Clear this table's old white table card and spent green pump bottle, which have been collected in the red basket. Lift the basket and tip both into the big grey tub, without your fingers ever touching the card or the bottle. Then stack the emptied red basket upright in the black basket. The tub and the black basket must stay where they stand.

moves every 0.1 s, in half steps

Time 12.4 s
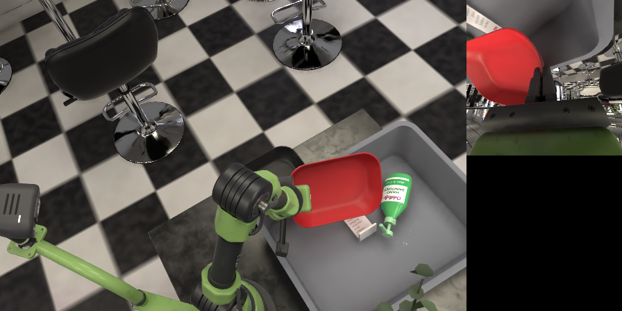C559 R499720347508587548400508503002

R509470519548500524500
R511466519548500524500
R509462515546500522500
R509458513543500519500
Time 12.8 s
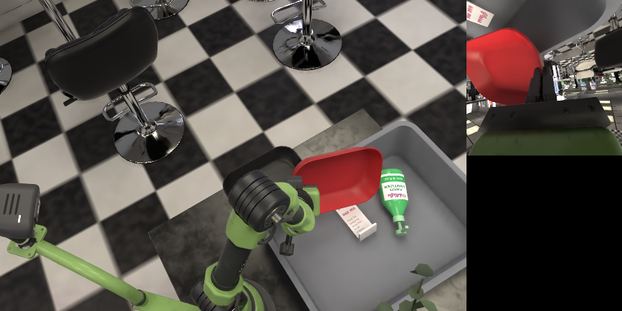C559 R500715349498572569400494503002

R507462509535500515500
R506468506527500510500
R504480504517500507500
hold
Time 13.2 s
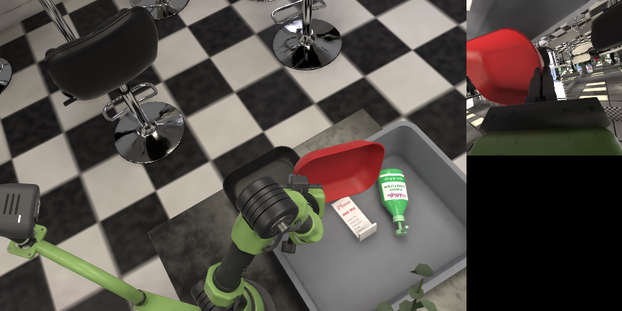C559 R501710350494561579401488502002

hold
R500498500
hold
hold
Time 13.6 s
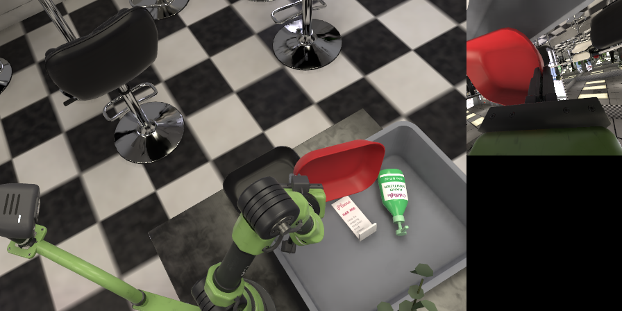C559 R501710350493561579401487502002

R498498502498500498500
R494498506494498494500
R487494511489496487500
R479490516483494481500
